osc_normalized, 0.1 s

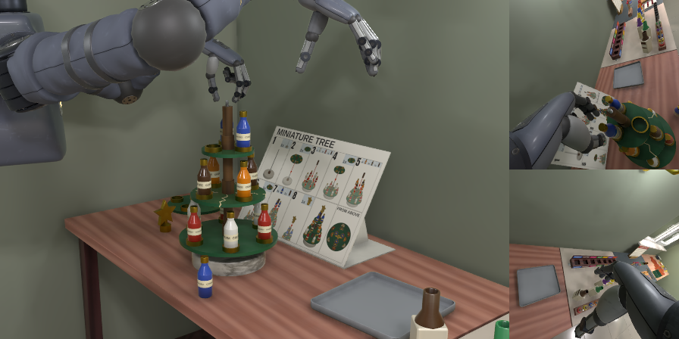R 554 -356 1295, 0 0 -100, 90 -45 0, 96, tips 15 -12 123, 21 106 124, 4 106 125, -13 107 122, -28 104 102. L 516 111 1182, 0 0 -100, -82 58 0, 32, tips 15 -23 125, 24 -70 125, 7 -70 125, -10 -40 66, -22 -39 60. Base. Camera 34 -1324 1409, 35 90 -26, 93 -36 0

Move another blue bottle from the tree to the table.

[0.000, 0.002, 0.000, 0.000, 0.000, 0.000, -1.00, 0.000, 0.000, 0.000, 0.000, 0.000, 0.000, 0.000, 0.000, 0.000, 0.000, 0.000, 0.000, 0.000, 0.000, 0.000, -0.002, 0.000, -0.004, 0.000, 0.000, 0.000, 0.38, 0.000, -0.019, -0.003, 0.000, 0.015, 0.000, 0.000, 0.013, 0.000, 0.000, 0.000, 0.000, 0.000, 0.000, 0.000, 0.000, 0.000, 0.000]
